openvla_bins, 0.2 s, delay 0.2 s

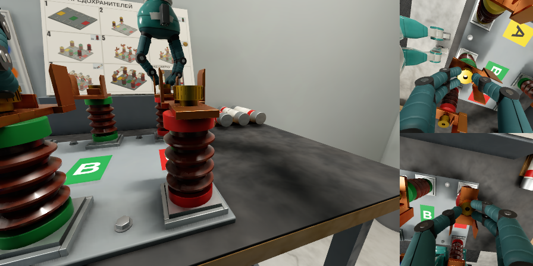R -88 -130 374, 0 95 31, 87 -16 48, 15, tips 0 -16 145, 12 16 146, -12 16 146. L -151 -42 108, 0 96 29, -60 -24 76, 18, tips 0 18 145, 12 -17 146, -12 -18 146. Base. Camera 142, 0 -96 -29

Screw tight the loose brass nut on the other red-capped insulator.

129 128 127 126 42 99 52 128 127 128 128 128 128 128 128 128 129 128 129 128 214 155 6 128 127 127 128 128 128 128 130 127 128 128 128
